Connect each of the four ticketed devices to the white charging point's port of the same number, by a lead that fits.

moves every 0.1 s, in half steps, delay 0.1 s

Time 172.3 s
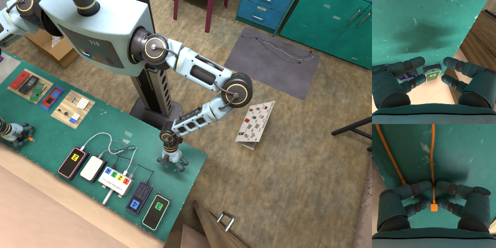C571 R293741319499600500545500589005t519490609i519511609m481513608r481487608e311641378 L488722275502584446588473461028t519522609i519478609m481478609r481522609e543628325

Rt500504501i500496501
Rt500504501i500496501
Rt500504501
Rt500504500r500499501
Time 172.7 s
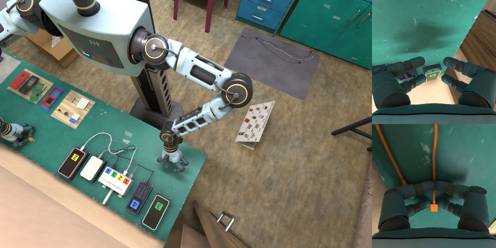C571 R293741319499600500545500589000t519494609i519507608m481513608r481486608e311641378 L488722275502584446588473461028t519522609i519478609m481478609r481522609e543628325

Rt500505500i500495500
R501510504
Rt500503498i500495497m500496498r500504498
Rt500508493i500488490m500488492r500512492
Rt500512488i500482483m500482485r500518485
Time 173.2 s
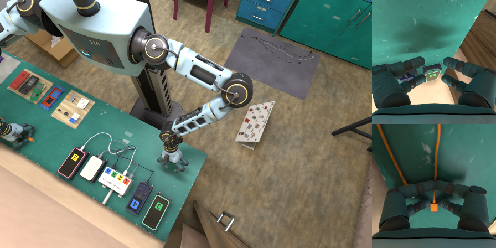C571 R293741319499600500545500589000t519496609i519507609m481513608r481487608e311641378 L488722275502584446588473461028t519522609i519478609m481478609r481522609e543628325

Rt500513488i500481482m500482485r500518485
R501506504t500512489m500486488r500514488
R501500504m500489491r500511491
R501496504
